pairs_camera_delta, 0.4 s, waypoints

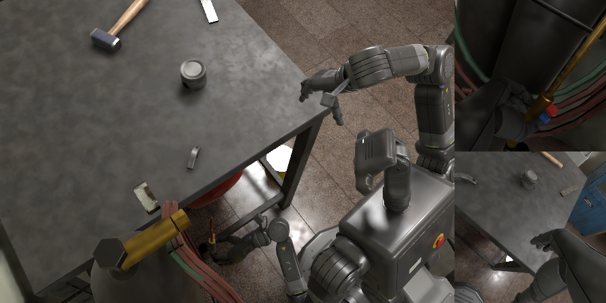R 232 -106 1036, 15 57 81, -65 -56 51, 96, tips 15 -12 123, 21 106 124, 4 106 125, -13 107 122, -28 104 102. L -43 308 1390, -84 -9 54, 38 -80 46, 16, tips 15 -35 125, 23 -67 124, 3 -65 123, -12 -79 121, -28 -85 109. Camera 2019, -1 -44 -90

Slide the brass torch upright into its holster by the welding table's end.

R: position x=-9 y=+2 z=+31 rotation rx=-1.4 ry=+1.3 rz=-0.6 | L: position x=+0 y=+3 z=+8 rotation rx=+0.5 ry=-0.6 rz=+0.2 grip=-14 thumb thumb_x=+3 thumb_y=-26 thumb_z=-10 index index_x=-1 index_y=+12 index_z=-4 middle middle_x=+2 middle_y=+11 middle_z=-4 ring ring_x=+0 ring_y=+0 ring_z=+0
